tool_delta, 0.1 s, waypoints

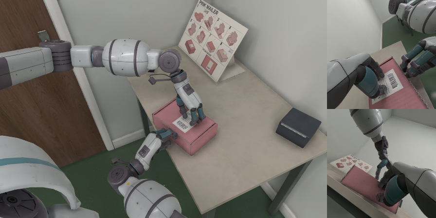R -38 816 602, 64 51 57, 38 -86 34, 18, tips 21 39 153, 30 76 154, 6 77 154. L 49 770 672, 1 100 1, -67 0 74, 25, tips 21 -36 153, 30 -82 155, 6 -81 154. Base. Camera 864, -5 72 69, 100 7 0

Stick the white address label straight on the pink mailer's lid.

R500512521500500500501t500500500i500501500m500501500 L503503508500500500510t499507501i500500501m500499501 B500500500
